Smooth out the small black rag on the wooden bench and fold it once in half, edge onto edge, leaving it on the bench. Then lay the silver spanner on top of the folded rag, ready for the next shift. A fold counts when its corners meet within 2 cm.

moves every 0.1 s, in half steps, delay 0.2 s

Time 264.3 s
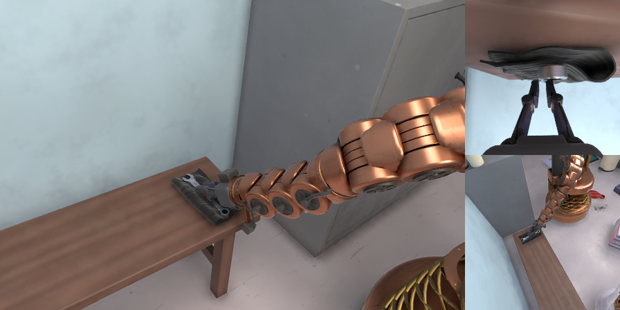C538 R497668426441556558430500429013e556584361

hold
R500500500
hold
hold
hold
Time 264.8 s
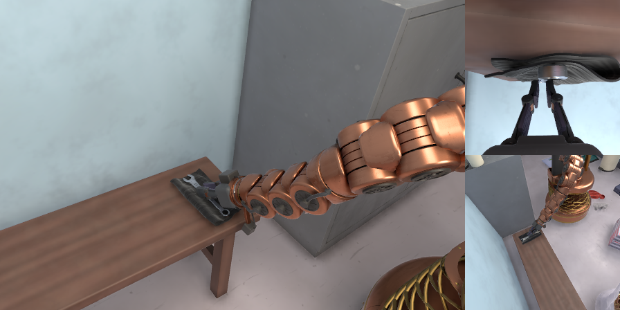C538 R497669426441556558430500429013e556585361

R500498500
hold
R500500500500500500510
R500500500
R500496500500500500513
R500490500
R500482500
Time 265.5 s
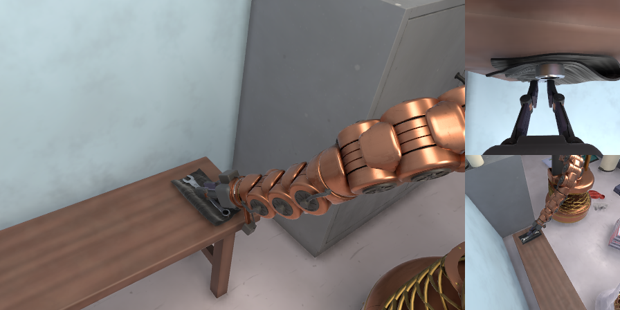C538 R497668426441556558430500429024e557585361

R500470500
R503462499499500497506
R506456494494500494500
R513450486489500490517
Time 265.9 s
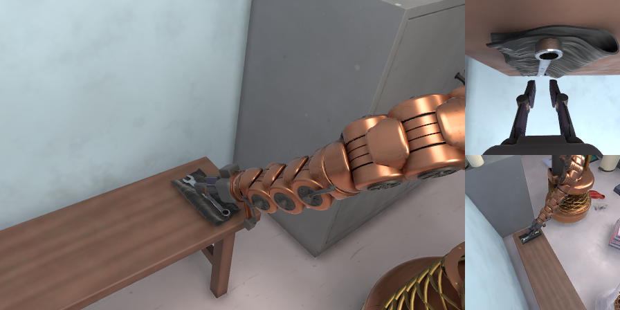C538 R498663426441556558430500429029e558580359

R522448478483500482500
R531450470479502476526
R532446467475502475500
R532448467473500474524e530414517
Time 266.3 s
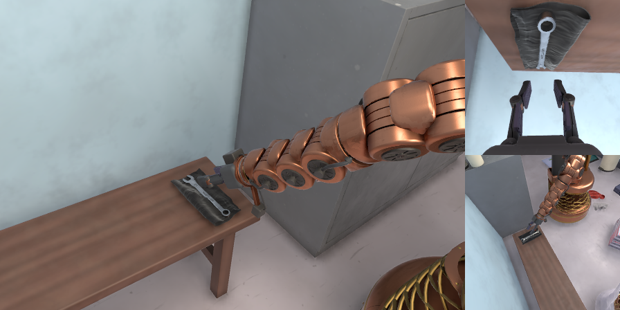C538 R502652422449569551430500429051e561563360

R532452469473500474500e528436505
R526456469476500477512e521456494
R518470477483500482500e511472498
R509482486487498489500e508486503
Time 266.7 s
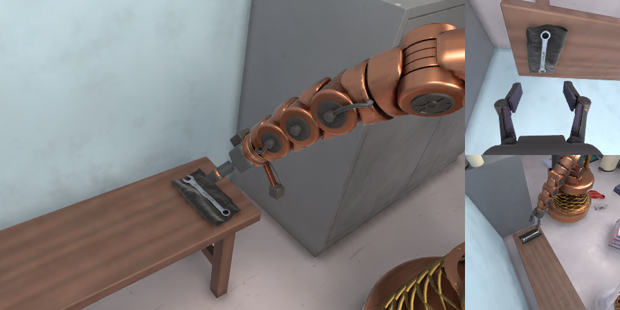C538 R509642415462585538429500429078e566548361

R506492496e505496504
Re501500503
R498500499
hold
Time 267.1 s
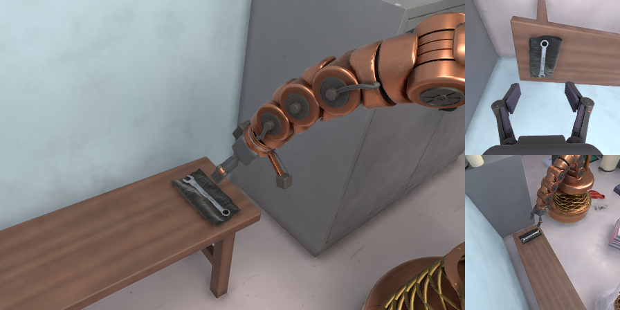C538 R511639413466588533430500429080e567547361

hold
hold
hold
hold
